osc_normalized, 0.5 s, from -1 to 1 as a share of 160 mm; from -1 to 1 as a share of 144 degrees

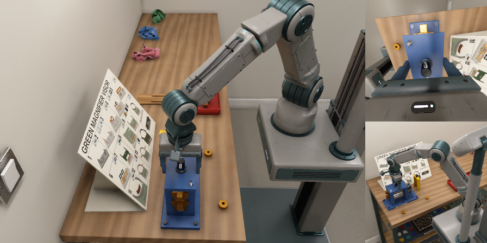R 472 329 1011, 0 -1 -100, 100 1 0, 86. Base. Camera 431 913 1684, 4 -76 -65, -100 -4 -2

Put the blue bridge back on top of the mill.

[0.005, -0.003, -0.026, 0.002, 0.002, 0.001, -0.89, 0.000, 0.000, 0.000]
